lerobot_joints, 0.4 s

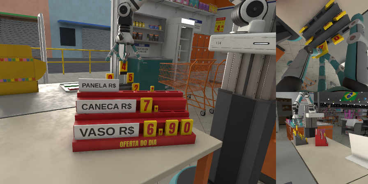R joints 40 42 91 0 46 51, 512 -378 260, 1 0 -100, -2 -100 0, 7, tips 0 -12 145, 105 -34 136, 6 9 146, -6 10 145, -100 -32 140. Torso joints 857. Base. Camera 924 474 338, -50 -82 -26, -86 51 6
{"j1.pos": 40.0, "j2.pos": 41.8, "j3.pos": 91.5, "j4.pos": 0.4, "j5.pos": 46.4, "j6.pos": 50.7, "grip.pos": 5, "thumb_x.pos": 0.0, "thumb_y.pos": -12.2, "thumb_z.pos": 145.2, "index_x.pos": 104.7, "index_y.pos": -33.8, "index_z.pos": 136.4, "middle_x.pos": 6.1, "middle_y.pos": 9.5, "middle_z.pos": 145.6, "ring_x.pos": -6.1, "ring_y.pos": 9.5, "ring_z.pos": 145.2, "little_x.pos": -99.9, "little_y.pos": -32.4, "little_z.pos": 140.0, "t1.pos": 857.4, "forward.pos": 0.0, "left.pos": 0.0, "turn_left.pos": 0.0}

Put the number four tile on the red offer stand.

{"j1.pos": 30.7, "j2.pos": 30.0, "j3.pos": 105.8, "j4.pos": 0.2, "j5.pos": 44.2, "j6.pos": 65.5, "grip.pos": 6, "thumb_x.pos": 0.0, "thumb_y.pos": 13.1, "thumb_z.pos": 126.5, "index_x.pos": 97.0, "index_y.pos": -31.6, "index_z.pos": 141.4, "middle_x.pos": -6.6, "middle_y.pos": -10.6, "middle_z.pos": 128.6, "ring_x.pos": 6.8, "ring_y.pos": -10.0, "ring_z.pos": 129.1, "little_x.pos": -99.6, "little_y.pos": -32.5, "little_z.pos": 139.5, "t1.pos": 857.3, "forward.pos": -0.1, "left.pos": -0.1, "turn_left.pos": 0.0}
